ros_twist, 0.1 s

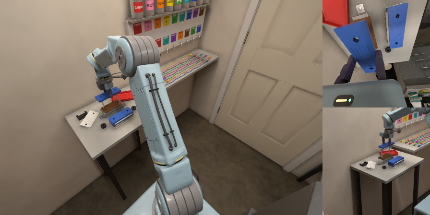R 619 -99 145, 0 0 -100, -100 0 0, 47. Base. Camera -1 128 635, 52 -50 -69, -70 -72 0

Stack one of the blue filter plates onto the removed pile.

twist: {linear: {x: -0.220, y: 0.004, z: -0.084}, angular: {x: 0.00, y: 0.00, z: 0.00}}
gripper: {position: 0.043}
cmd_vel: {linear: {x: 0.000, y: 0.000}, angular: {z: 0.00}}
